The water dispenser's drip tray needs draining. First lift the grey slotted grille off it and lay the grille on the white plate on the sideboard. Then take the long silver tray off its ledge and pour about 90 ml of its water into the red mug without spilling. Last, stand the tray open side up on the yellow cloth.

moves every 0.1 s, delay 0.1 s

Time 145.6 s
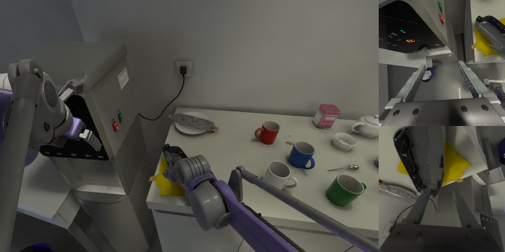C539 R480636353470575559415507448068e542556230 L424587337482586547596525490080e461559212

R501470482
R501476485500500500505
R500483490
R499490494
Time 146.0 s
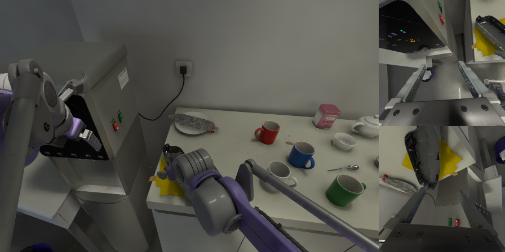C539 R481627347471576558415507448080e546556222 L424587337482586547596525490080e461559212

R500496498
R500499500
hold
hold
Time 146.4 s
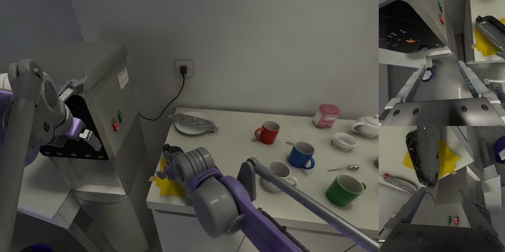C539 R481626347471576558415507448080e547556221 L424587337482586547596525490080e461559212

hold
hold
hold
hold
